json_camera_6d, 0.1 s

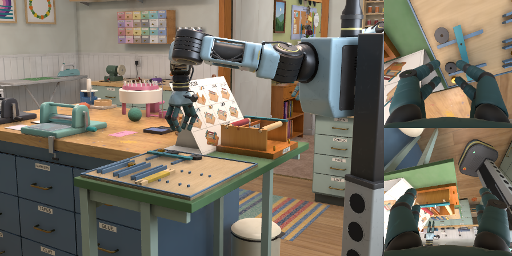R 494 -130 2020, -34 93 -17, 71 13 -69, 112, tips 19 -66 131, 19 66 131, -19 66 131, -19 -66 131. L -38 -4 1738, 1 98 19, -80 12 -59, 28, tips 18 22 131, 19 -22 131, -19 -22 131, -19 22 131. Base. Camera 435, 0 -98 -18
{"right": {"position": [0.494, -0.130, 2.020], "rotation": [0.620, 0.356, 0.699, 0.709, 0.128, -0.693], "gripper": 0.112, "thumb": [0.019, -0.066, 0.131], "index": [0.019, 0.066, 0.131], "middle": [-0.019, 0.066, 0.131], "ring": [-0.019, -0.066, 0.131]}, "left": {"position": [-0.038, -0.004, 1.738], "rotation": [0.604, 0.142, -0.784, -0.797, 0.121, -0.592], "gripper": 0.028, "thumb": [0.018, 0.022, 0.131], "index": [0.019, -0.022, 0.131], "middle": [-0.019, -0.022, 0.131], "ring": [-0.019, 0.022, 0.131]}, "base": [0.000, 0.000, 0.000]}

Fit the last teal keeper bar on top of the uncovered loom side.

{"right": {"position": [0.494, -0.130, 2.021], "rotation": [0.620, 0.356, 0.699, 0.709, 0.128, -0.693], "gripper": 0.112, "thumb": [0.019, -0.066, 0.131], "index": [0.019, 0.066, 0.131], "middle": [-0.019, 0.066, 0.131], "ring": [-0.019, -0.066, 0.131]}, "left": {"position": [-0.080, 0.020, 1.723], "rotation": [0.791, 0.106, -0.602, -0.611, 0.154, -0.776], "gripper": 0.028, "thumb": [0.018, 0.023, 0.131], "index": [0.019, -0.022, 0.131], "middle": [-0.019, -0.022, 0.131], "ring": [-0.019, 0.022, 0.131]}, "base": [0.000, 0.000, 0.000]}
